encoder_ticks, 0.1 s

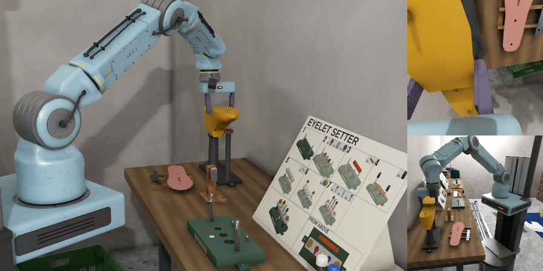R joints 2 52 24 68 -48 83 -60, 677 89 1017, -7 -10 -99, -87 49 1, 65. Torso joints 582. Base. Camera -543 -1035 1341, 71 67 -24, 69 -73 1
2071,2637,2318,2824,1496,2989,1363,65,582,0,0,2048

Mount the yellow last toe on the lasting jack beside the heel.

2070,2640,2317,2827,1496,2980,1369,56,582,0,0,2048
